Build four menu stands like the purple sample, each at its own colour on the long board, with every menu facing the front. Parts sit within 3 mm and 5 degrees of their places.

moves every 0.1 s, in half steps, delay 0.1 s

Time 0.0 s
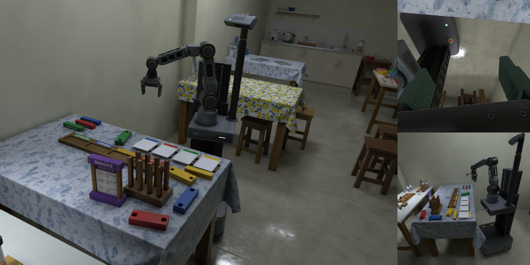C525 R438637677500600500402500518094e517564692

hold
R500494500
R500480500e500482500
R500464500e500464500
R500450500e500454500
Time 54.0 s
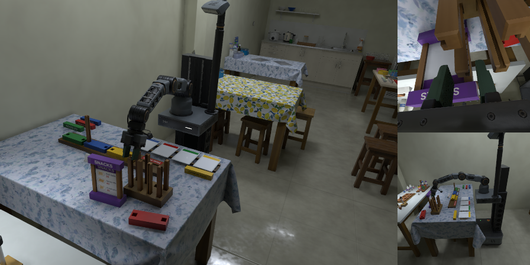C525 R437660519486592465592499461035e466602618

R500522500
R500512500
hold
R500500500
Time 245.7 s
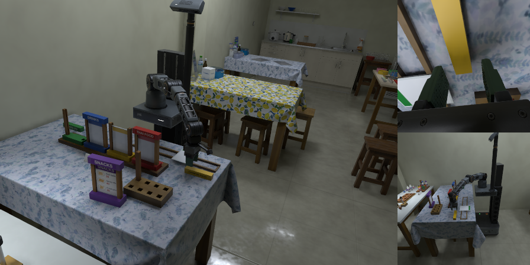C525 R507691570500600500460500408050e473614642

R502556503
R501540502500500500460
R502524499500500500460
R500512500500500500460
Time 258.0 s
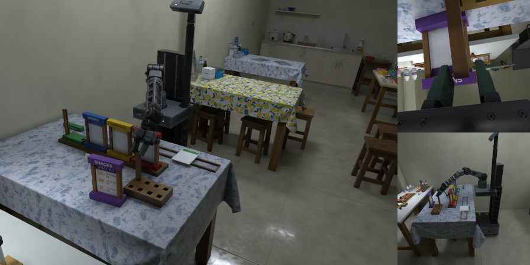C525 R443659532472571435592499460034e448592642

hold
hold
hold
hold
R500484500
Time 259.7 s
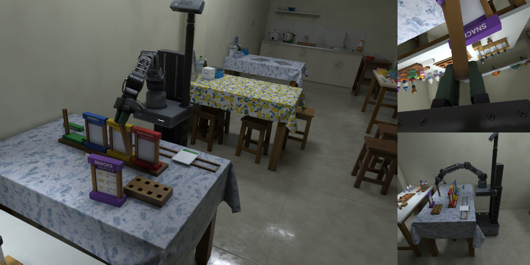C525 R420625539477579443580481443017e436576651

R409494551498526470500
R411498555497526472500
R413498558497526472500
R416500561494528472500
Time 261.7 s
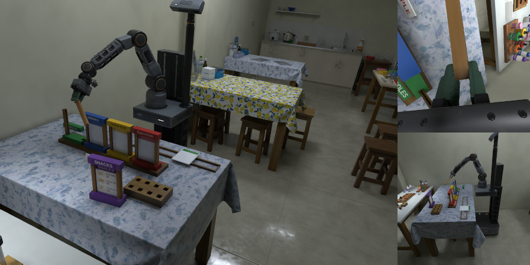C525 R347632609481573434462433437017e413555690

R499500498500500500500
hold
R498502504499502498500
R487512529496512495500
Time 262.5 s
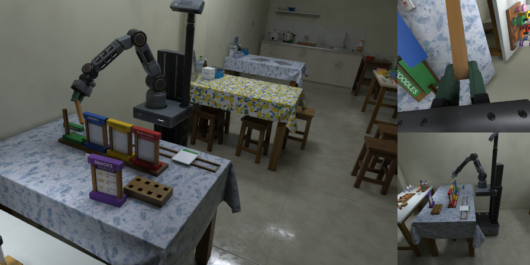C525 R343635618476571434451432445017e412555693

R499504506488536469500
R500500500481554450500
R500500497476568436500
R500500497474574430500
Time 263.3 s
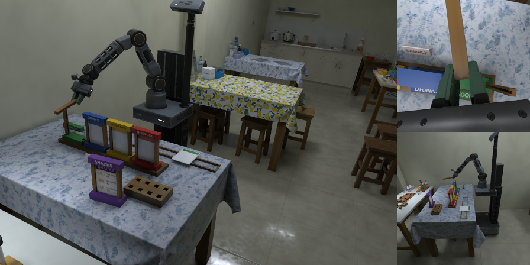C525 R342637620475571434404487523017e411555693

R500498500470578428500
R500498500470580428500
R500498500473578428500
R500500500473578428500
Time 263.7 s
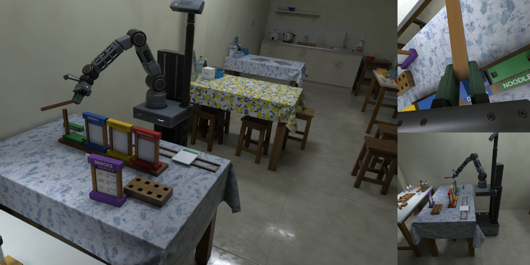C525 R342637620474571434447547571017e412554693

R500500500472578427500
R500500500472578427500
R500498500472578427500
R500500500473578428500
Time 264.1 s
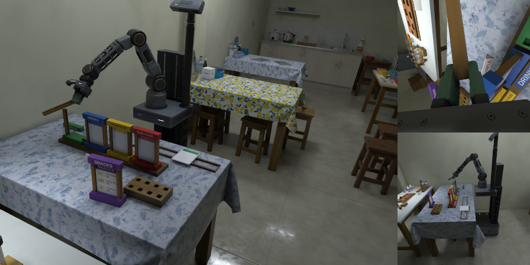C525 R342637620475571434511570571017e411555693

R500500500471578430500
R500500500471578430500
R500498500472580427500
R500498500472580427500
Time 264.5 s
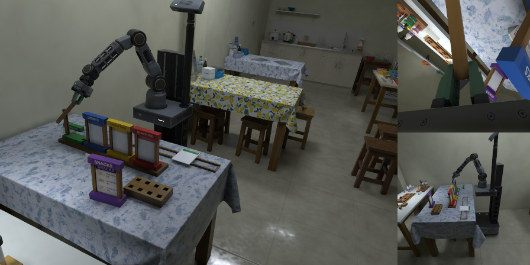C525 R342637620474571434582552524017e412554693

R500500500474576430500
R500500500478562442500
R500500500484546457500
R500500500491526477500
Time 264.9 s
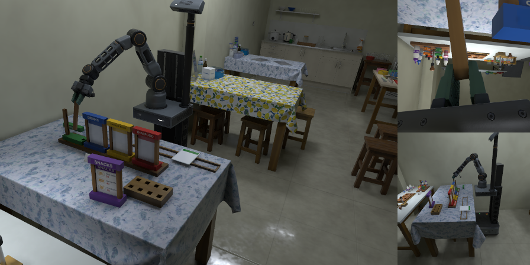C525 R342637620475571434596514477017e412554693

hold
hold
R493516517499508498500
R487534534496514495500
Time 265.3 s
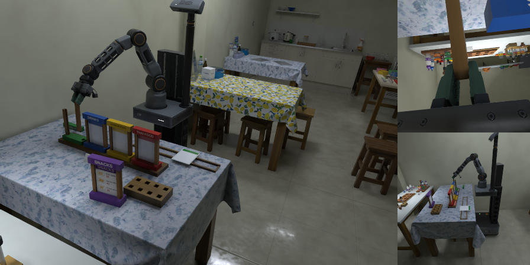C525 R342637620474571434594503466017e412554693

R489544535498514497500
R492542526500510497500
R499528513
hold
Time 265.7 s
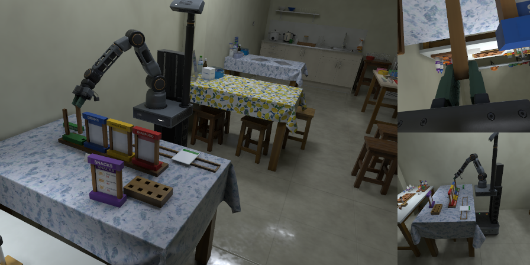C525 R340645626470571436591500458017e409556693

hold
hold
R507500490
R516502478
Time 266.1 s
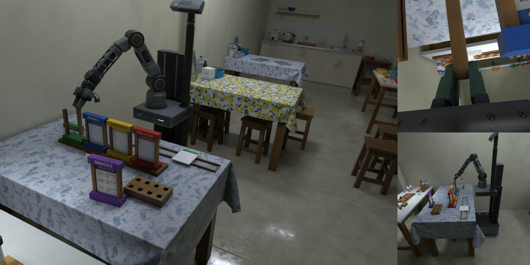C525 R340646627470571436590500457017e408556693

R521506475
R521510478498500501500
R512514486
R505516494
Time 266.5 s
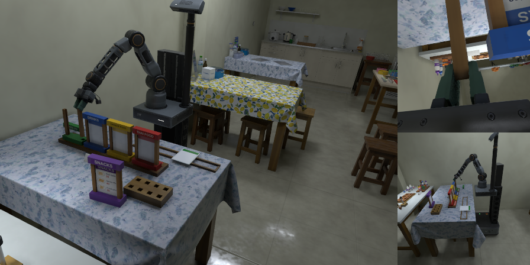C525 R343647622470570436590500457017e409556691

R500518497
R500520500
R500524500
R500526500
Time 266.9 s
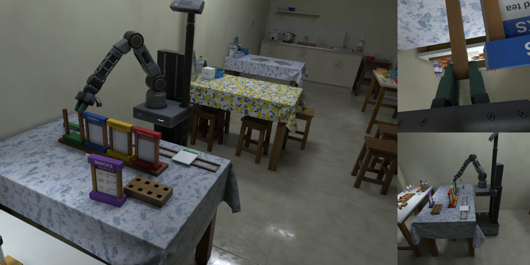C525 R344651621470570436590500457017e408557689

R500526500
R500522500
R500512500
R500504500
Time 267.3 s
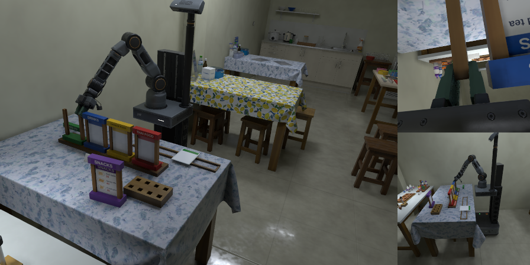C525 R344656621470570435590500457017e405559687

hold
hold
R500502500500500500511
hold
hold
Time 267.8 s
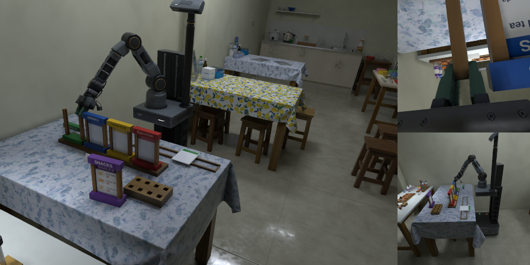C525 R344656621470570435590500457017e405559687

hold
hold
R500498500
hold
hold
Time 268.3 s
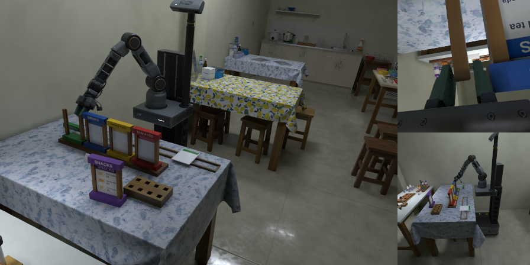C525 R344657621470570435590500457028e405560687

hold
R500484500
R500464500
R500442500
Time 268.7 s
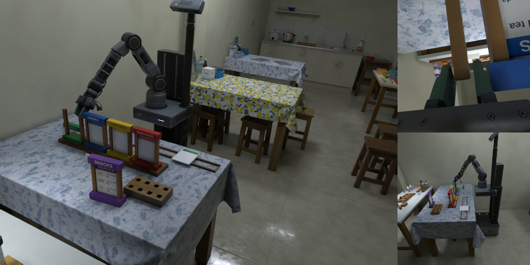C525 R344656621470570435590500457028e406559688

R500432500503500500533
R500434500507496507500
R501442502512490513500
R504446502519486519500
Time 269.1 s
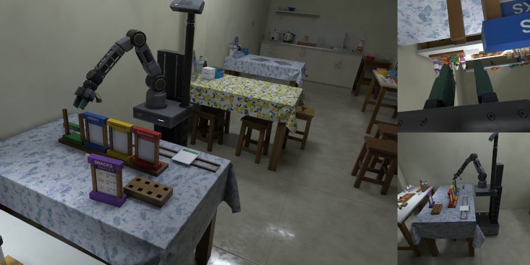C525 R344643621469571437591503458034e412554692

R507442503522482524500
R511440502524482527500
R517442503526482526500
R525446504526482526500
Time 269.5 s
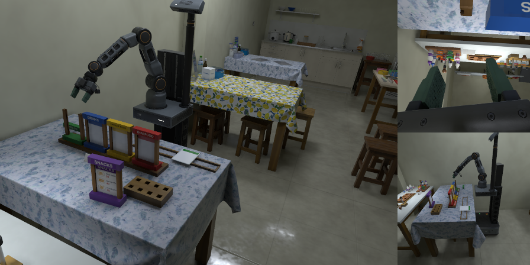C525 R346629622463575444593525473061e422550697

R531450505524480527500
R538456505524480527500
R545464504525482524500
R552470504526482526500
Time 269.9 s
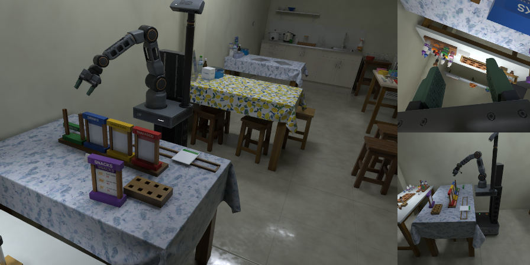C525 R353619623456576452589546492061e430548703

R555476504524480527500
R555484504524480527500
R558492505526482526500
R560496504525482524500
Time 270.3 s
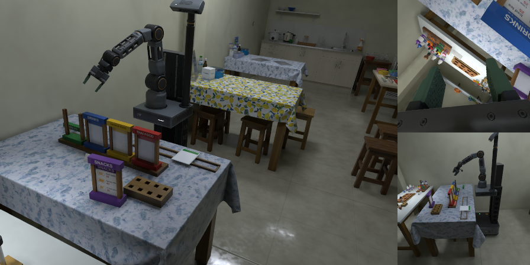C525 R363615624449575458579560510061e436547707

R560498504523482525500
R557502503523480525500
R560506504524480527500
R560510504526482526500
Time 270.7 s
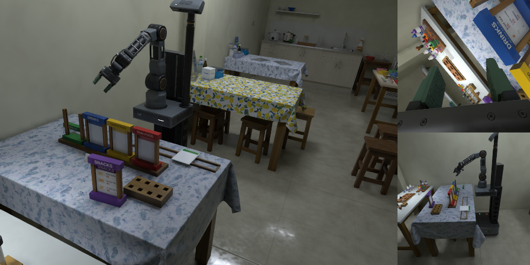C525 R376614625440571464564570531061e440546713

R560512504526482526500
R557512503523482525500
R556514502523480525500
R557516503525480524500
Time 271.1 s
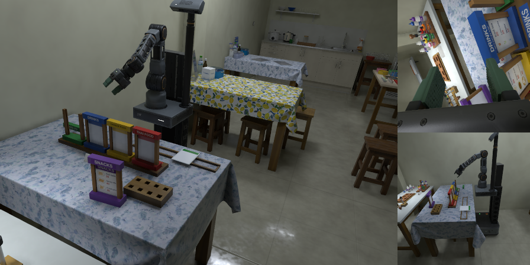C525 R388617626432565468545573551061e441546715

R558518502525482524500
R558518502523482525500
R556518502523482525500
R556520502526480526500
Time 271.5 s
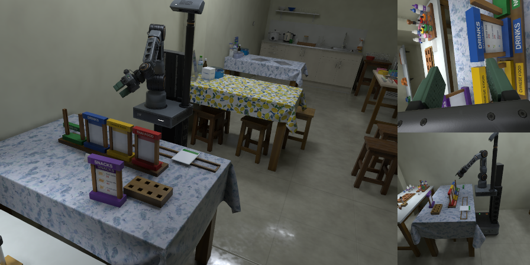C525 R400620626425558468524569569061e440546713

R556520502526482526500
R556522502523482525500
R557524503523482525500
R556524502523480525500
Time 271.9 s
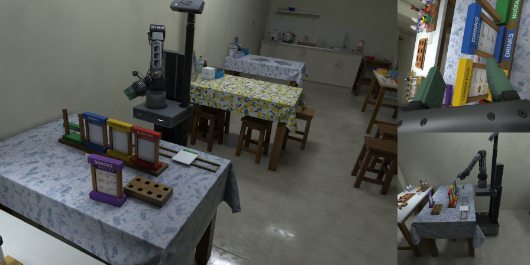C525 R412624627419548467501558582061e441547707

R552520500522482524500
R533514501515490514500
R511506502506496505500
hold
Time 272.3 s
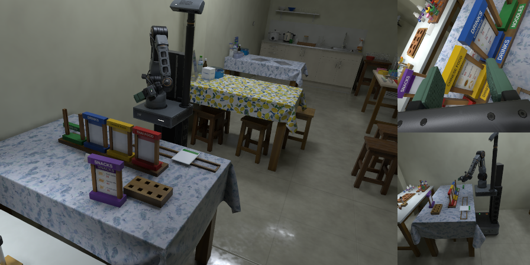C525 R422628627416540464483544588061e444548700

hold
R522508499510494510500
R544518500520486520500
R559526499523482525500
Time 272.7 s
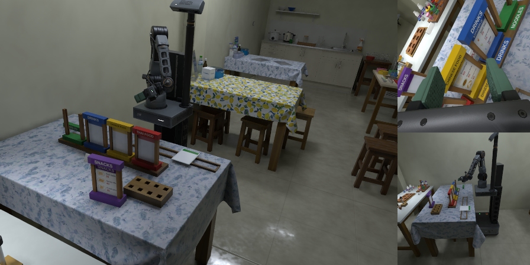C525 R424629627415539464480541589061e445548699

R557526500523482525500
R556526502524480527500
R556524502526480526500
R556524502525482524500
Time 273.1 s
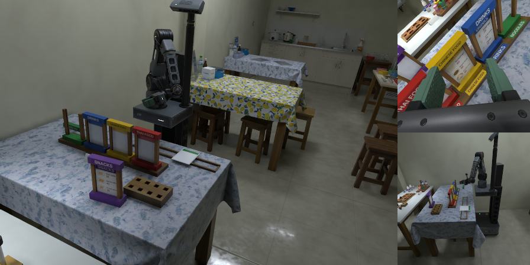C525 R437635628414528457460516590061e456552689

R554526500523482525500
R554528500523482525500
R556528499523482525500
R556528502523482525500
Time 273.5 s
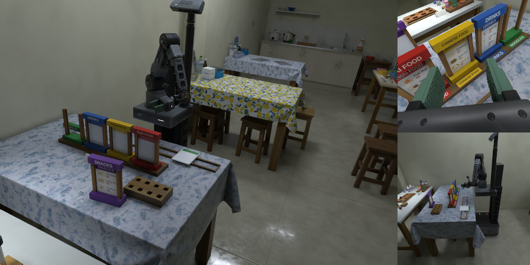C525 R447640628416522451449495586061e463556684

R556528502523480525500
R554528500525480524500
R554530500525482524500
R554532500524482527500
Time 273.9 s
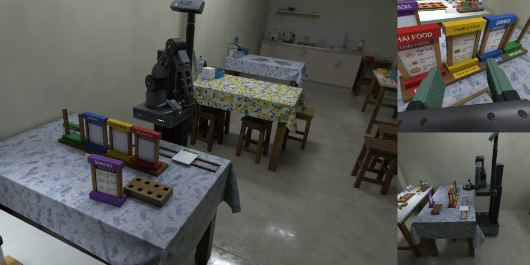C525 R459645628420516443441471575061e473561681

R554532500524480527500
R552530500523480525500
R553532501523482525500
R554534500523482525500
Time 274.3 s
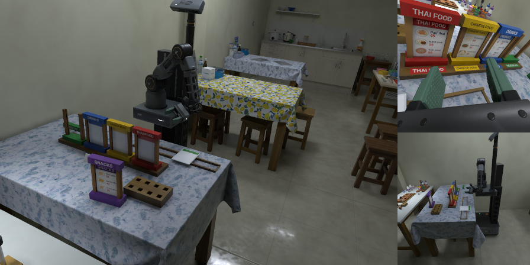C525 R471652628425511434439447560061e483568680

R554536500526482526500
R552536500526480526500
R552538500523480525500
R550540501523482525500
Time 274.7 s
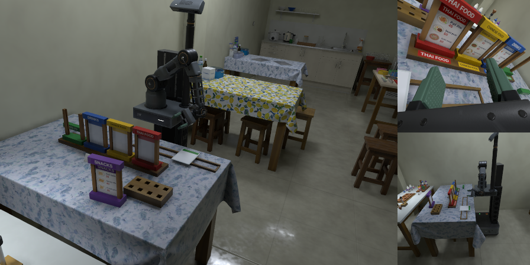C525 R482659628433510427445427541061e491575680

R550540501523482525500
R547540500525480524500
R547544500525480524500
R543546501523482525500
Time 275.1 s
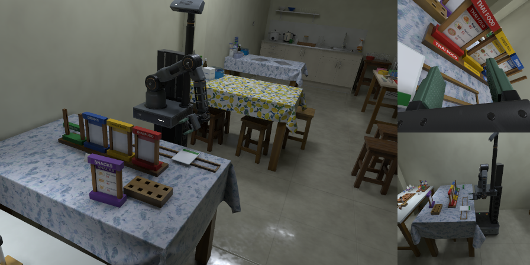C525 R493668628441512420456413520061e498582681

R543550501524482527500
R537552500526482526500
R533554501525482524500
R526554501522482524500
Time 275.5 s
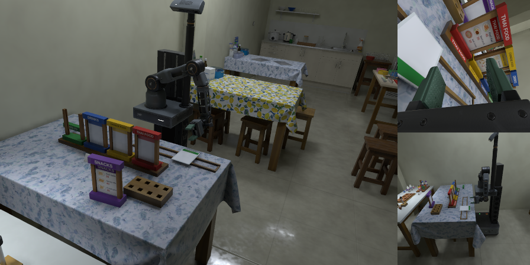C525 R501678628449516415472404498061e503590682

R518550501521482522500
R510538500516486515500
R504526499510492510500
hold
